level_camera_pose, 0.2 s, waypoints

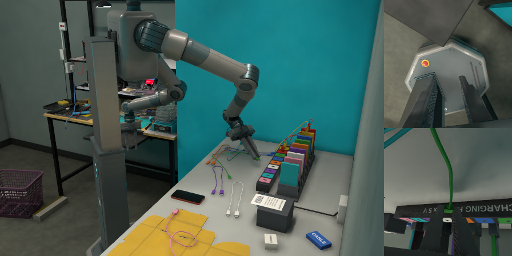R 311 732 1588, 43 60 -68, 85 0 53, 16. L -369 869 1996, 6 97 -23, 97 0 26, 40. Base. Camera 1605, 0 35 94, 100 0 0
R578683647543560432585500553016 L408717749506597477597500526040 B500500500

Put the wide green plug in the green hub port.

R576671650523578442593500537000
